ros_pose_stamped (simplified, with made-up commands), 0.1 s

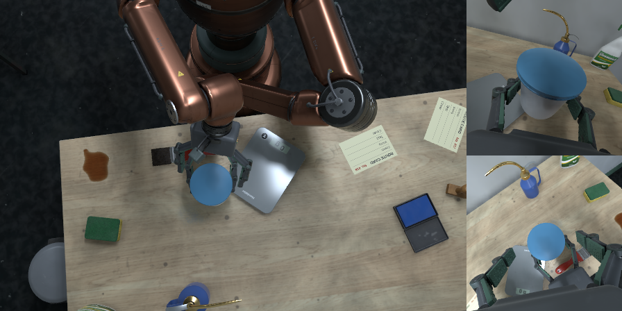R 580 376 215, 45 19 -87, 39 -92 0, 138. L 591 381 96, 68 55 -48, 63 -78 0, 97. Camera 643 500 1159, -14 -12 -98, -60 80 -1
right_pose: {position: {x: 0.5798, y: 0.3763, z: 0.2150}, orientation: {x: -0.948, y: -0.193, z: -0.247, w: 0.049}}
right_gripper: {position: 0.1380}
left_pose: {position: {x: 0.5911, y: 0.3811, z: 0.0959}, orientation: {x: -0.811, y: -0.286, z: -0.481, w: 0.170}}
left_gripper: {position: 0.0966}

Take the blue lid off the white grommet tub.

right_pose: {position: {x: 0.5801, y: 0.3761, z: 0.2135}, orientation: {x: -0.948, y: -0.193, z: -0.247, w: 0.049}}
left_pose: {position: {x: 0.5908, y: 0.3814, z: 0.0962}, orientation: {x: -0.811, y: -0.286, z: -0.481, w: 0.170}}
left_gripper: {position: 0.0921}
